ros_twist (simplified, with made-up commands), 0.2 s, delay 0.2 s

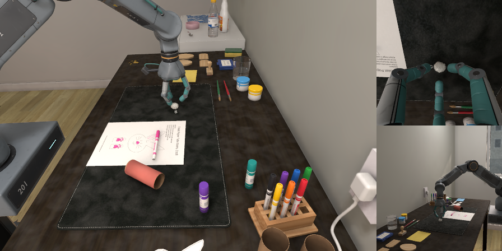R 559 325 47, 0 0 -100, 50 87 0, 40, tips 0 -28 147, 24 14 146, -24 14 146. Camera 616 -456 480, -1 81 -58, 100 -2 -5

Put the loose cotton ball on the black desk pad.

twist: {linear: {x: 0.001, y: -0.002, z: -0.013}, angular: {x: 0.00, y: 0.00, z: 0.00}}
gripper: {position: 0.040}
thumb: {thumb_x: 0.000, thumb_y: 0.000, thumb_z: 0.000}
index: {index_x: 0.000, index_y: 0.000, index_z: 0.000}
middle: {middle_x: 0.000, middle_y: 0.000, middle_z: 0.000}
